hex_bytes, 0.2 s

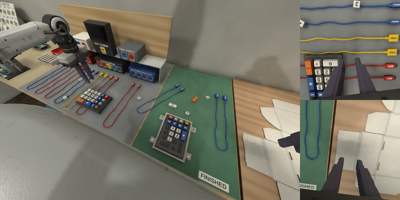R 443 332 80, 0 100 0, 91 0 -40, 30. L -351 382 452, 1 100 -1, 29 0 96, 25. Base. Head 25 52. Camera 459, 0 79 62, 100 0 0

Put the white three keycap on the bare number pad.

800800800800800800C41AC98B38537FD80796ACD9800800800800800
